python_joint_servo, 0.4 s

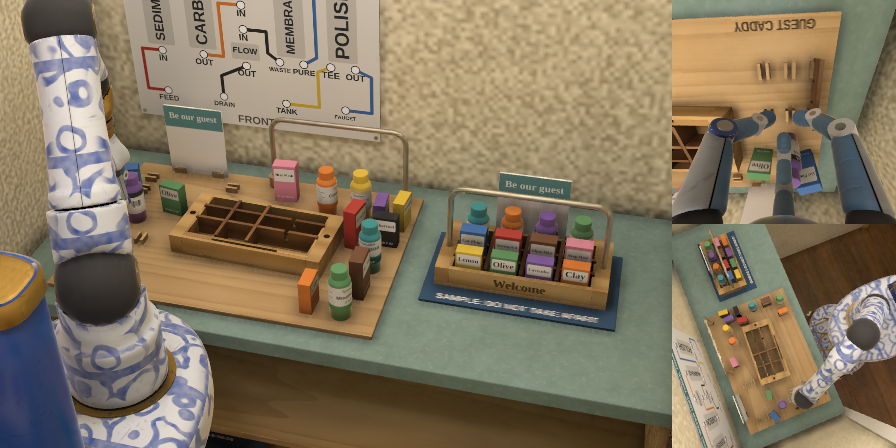R joints -27 28 1 108 0 44 -30, 451 203 96, -1 0 -100, 54 84 -1, 23, tips 0 -20 147, 17 10 147, -17 10 146. Torso joints 536. Base. Camera -830 -599 1091, 78 24 -58, 27 -96 -3
arm.servo_j([-0.468, 0.496, 0.012, 1.880, -0.006, 0.774, -0.519])
arm.gripper.move(0.023)
arm.move_thumb(0.000, -0.020, 0.147)
arm.move_index(0.017, 0.010, 0.147)
arm.move_middle(-0.017, 0.010, 0.146)
torso.move(0.536)
base.move(0.000, 0.000, 0.000)

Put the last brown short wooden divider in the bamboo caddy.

arm.servo_j([-0.476, 0.541, 0.143, 1.850, -0.104, 0.763, -0.833])
arm.move_thumb(0.000, -0.020, 0.146)
arm.move_index(0.018, 0.010, 0.147)
